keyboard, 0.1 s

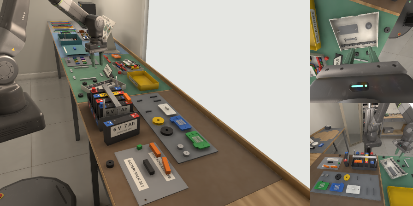R -295 427 1201, 0 100 0, -71 0 -71, 40. Base. Camera 1433, 4 48 88, 100 -8 0

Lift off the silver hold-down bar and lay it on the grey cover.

> d11 r1 s25 e2
